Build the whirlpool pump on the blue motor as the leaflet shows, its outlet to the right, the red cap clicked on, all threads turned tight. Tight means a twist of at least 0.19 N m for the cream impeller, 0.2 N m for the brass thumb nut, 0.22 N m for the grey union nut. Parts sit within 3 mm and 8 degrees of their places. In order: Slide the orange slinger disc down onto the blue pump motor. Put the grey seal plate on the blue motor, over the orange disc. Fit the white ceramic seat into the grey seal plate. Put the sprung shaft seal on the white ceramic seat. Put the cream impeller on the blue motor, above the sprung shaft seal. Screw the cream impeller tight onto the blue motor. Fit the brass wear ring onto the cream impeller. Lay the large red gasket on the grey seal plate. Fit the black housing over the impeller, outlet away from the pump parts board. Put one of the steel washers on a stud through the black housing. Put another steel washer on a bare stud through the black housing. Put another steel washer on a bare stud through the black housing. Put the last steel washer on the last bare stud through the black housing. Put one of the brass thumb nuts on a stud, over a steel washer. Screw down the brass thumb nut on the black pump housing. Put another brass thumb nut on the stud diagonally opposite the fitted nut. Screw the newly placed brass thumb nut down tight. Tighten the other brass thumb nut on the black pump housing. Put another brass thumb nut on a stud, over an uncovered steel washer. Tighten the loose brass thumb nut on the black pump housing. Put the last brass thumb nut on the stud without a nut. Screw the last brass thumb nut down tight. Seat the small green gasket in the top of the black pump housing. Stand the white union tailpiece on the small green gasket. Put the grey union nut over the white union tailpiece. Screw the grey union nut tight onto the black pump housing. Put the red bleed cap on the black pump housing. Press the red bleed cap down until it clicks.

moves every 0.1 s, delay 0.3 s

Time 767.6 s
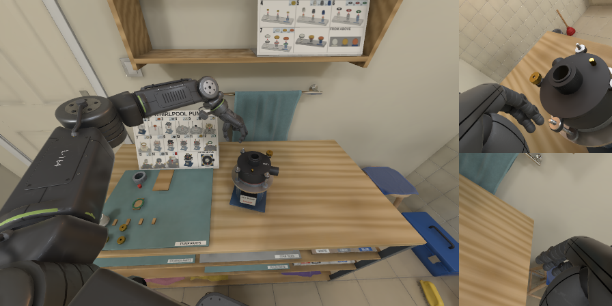C542 R619557290500600500531500595081t513490603i518589604m503590605r489590602l476588586e620532195 L501587371499600501400499507035t513484604i520437605m505437605r492466555l482467550e424543324 E518542

L425509491500479500500e448506459
L426511487500481500500
L427511484500483500500
L428513480499485500500
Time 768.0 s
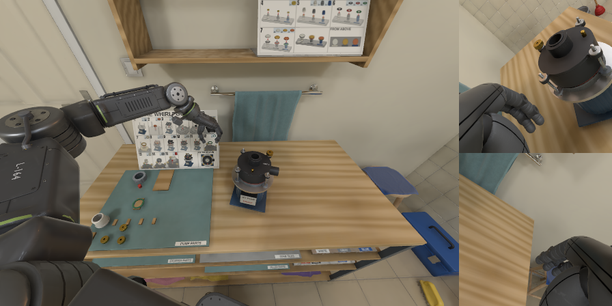C542 R619557290500600500531500595081t513490603i518589604m503590605r489590602l476588586e620532195 L478589372500600501402500481035t513484604i520437605m505437605r492466555l482467550e405545314 E518542

L429514476499487500500
L431516472499489500500
L432517469500491501500
L435518466500494501500
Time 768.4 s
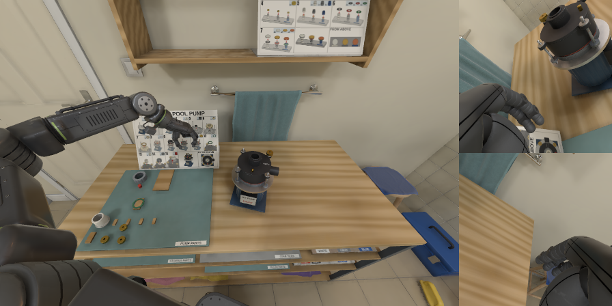C542 R619557290500600500531500595081t513490603i518589604m503590605r489590602l476588586e621532195 L456593368500600501407500463035t513484604i520437605m505437605r492466555l482467550e391548300 E518542

L437519463500496501500
L440521460e483518444
L442522457499501500500
L445524453499504500500
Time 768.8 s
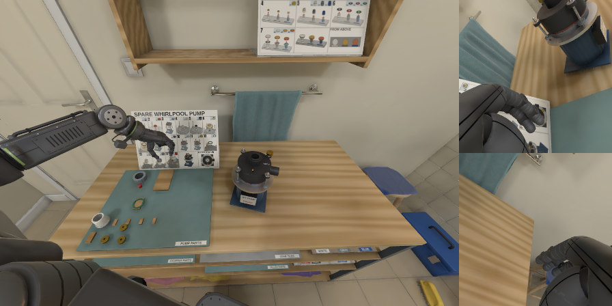C542 R619556290500600500531500595081t513490603i518589604m503590605r489590602l476588586e621532195 L435598359500600501412500453035t513484604i520437605m505437605r492466555l482467550e381554284 E518542

L448525450499506500500
L451526448499508500500
L455528446500510500500e500515451
L459530444499513500500e501508456
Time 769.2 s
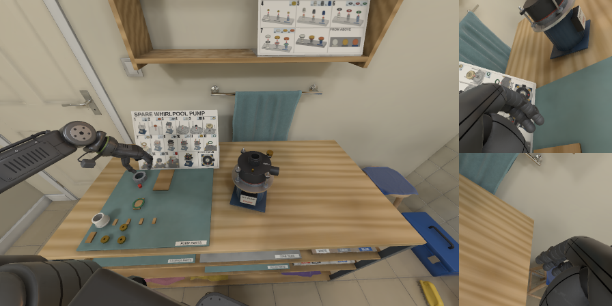C542 R619556290500600500531500595081t513490603i518589604m503590605r489590602l476588586e621532195 L417605347500600501412500452035t513484604i520437605m505437605r492466555l482467550e376559267 E518542

L462532442500515500500e502498458
L467533441499517500500e502489464
L470533441500517500500e502482470
L476532444499517500500e502481476
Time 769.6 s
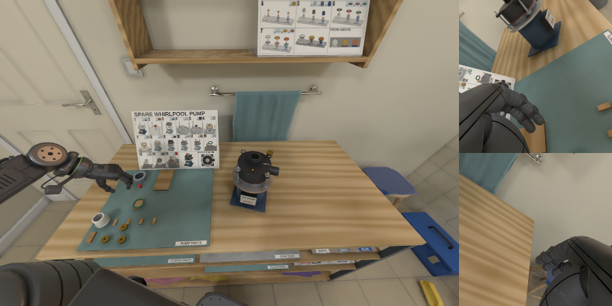C542 R619557290500600500531500595081t513490603i518589604m503590605r489590602l476588586e621532196 L402613331500600501408501460035t513484604i520437605m505437605r492466555l482467550e375563251 E518542

L480531450499515500500e501480485
Re499497499 L487529462499512501500
L491528474500508501500
L495520486500505501500
